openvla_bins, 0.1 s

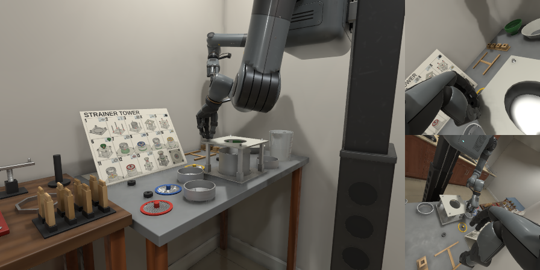R 69 -289 1270, 0 99 15, -15 15 -98, 63, tips 17 7 124, 27 86 125, 6 86 125, -13 40 67. L 25 -2 967, 0 99 13, 52 11 -85, 22, tips 17 -27 123, 25 -65 124, 6 -67 125, -14 -43 56. Base. Camera 312, 0 -99 -15

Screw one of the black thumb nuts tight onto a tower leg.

128 128 128 128 128 128 167 128 128 128 128 128 128 128 128 128 128 128 128 128 129 129 128 128 128 18 128 128 128 128 128 128 128 128 128 128 128 128 128 128 128
